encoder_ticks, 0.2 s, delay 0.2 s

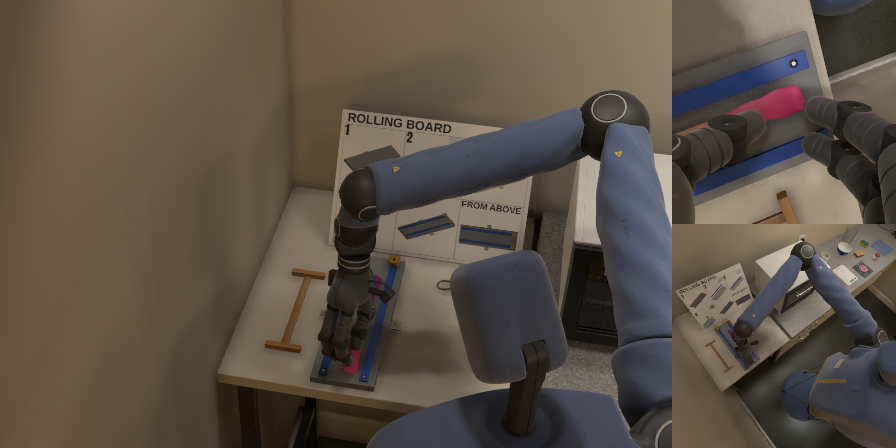R joints 113 9 -111 105 -63 27 47, 625 139 61, -18 7 -98, -74 64 19, 28, tips 0 -26 177, 15 25 178, -15 26 178. Torso joints 636. Base. Camera -790 327 1527, 77 -9 -63, -12 -99 0
3328,2151,787,3240,1336,2357,2587,28,0,-26,177,15,25,178,-15,26,178,636,0,0,2048

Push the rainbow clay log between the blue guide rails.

3315,2148,784,3201,1318,2363,2639,11,0,-14,173,15,17,176,-15,18,176,636,0,0,2048
